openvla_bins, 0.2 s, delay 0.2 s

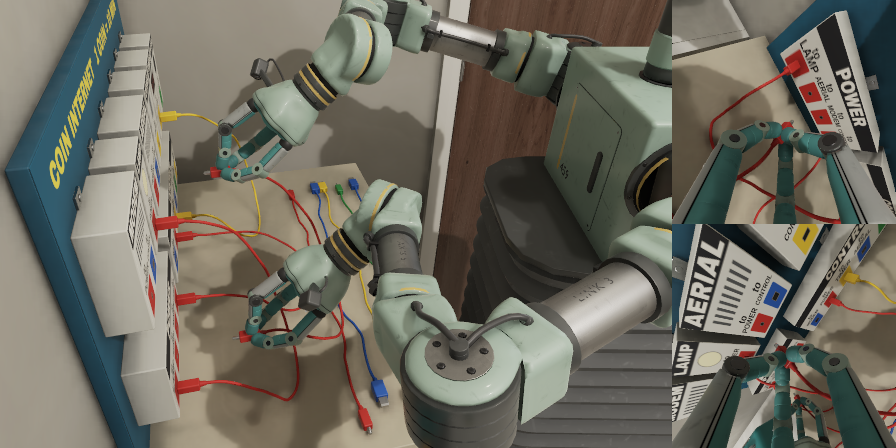R -153 -82 761, -76 60 24, 62 56 56, 4, tips 0 -5 144, 12 4 145, -11 4 145. L -107 142 734, -74 64 21, -62 -52 -58, 4, tips 0 5 144, 12 -4 146, -12 -4 145. Base. Camera 1504, 0 -81 -58

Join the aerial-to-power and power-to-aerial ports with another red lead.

121 130 128 128 128 128 0 128 128 128 128 128 128 128 128 128 121 130 127 127 128 128 0 128 128 128 128 128 128 128 128 128 128 128 128
